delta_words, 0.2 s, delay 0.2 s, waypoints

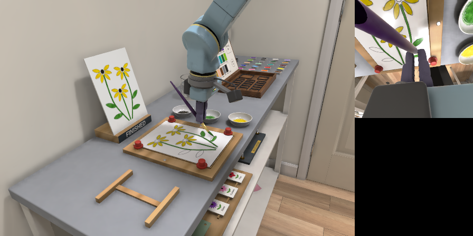R 45 285 590, -6 100 5, 51 -1 86, 7. Camera 355, -2 44 90, 100 5 0

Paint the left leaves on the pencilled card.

R left 12 near 17 close 7
